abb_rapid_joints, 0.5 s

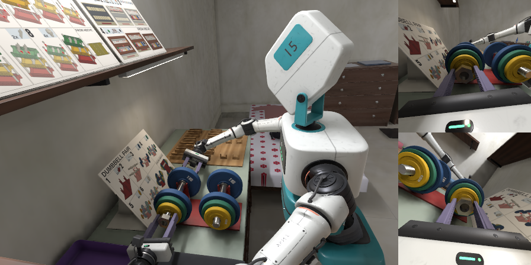R joints 67 41 -86 61 -4 71 -133, 546 -91 100, -2 100 0, 92 1 40, 51. L joints 67 50 -81 58 -10 79 -97, 544 191 99, 3 -100 -9, -99 -5 15, 57. Torso joints 267. Base. Camera 220 764 695, 26 -88 -40, -97 -24 -10
T_ROB_R: MoveAbsJ [66.8,41.2,-85.5,60.8,-3.8,71.4,-132.7], vmax, fine, tool0;
T_ROB_R: g_MoveTo 51.3;
T_ROB_L: MoveAbsJ [66.5,50.2,-81.5,57.8,-10.0,79.3,-96.6], vmax, fine, tool0;
T_ROB_L: g_MoveTo 56.7;
Set_torso [266.7];
Set_base [0.0,0.0,0.0];

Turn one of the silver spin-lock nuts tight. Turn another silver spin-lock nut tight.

T_ROB_R: MoveAbsJ [68.1,40.9,-88.2,60.5,-1.4,71.3,-116.8], vmax, fine, tool0;
T_ROB_R: g_MoveTo 35.4;
T_ROB_L: MoveAbsJ [64.4,49.9,-77.4,58.2,-12.8,79.1,-112.2], vmax, fine, tool0;
T_ROB_L: g_MoveTo 32.5;
Set_base [-0.1,0.0,0.0];
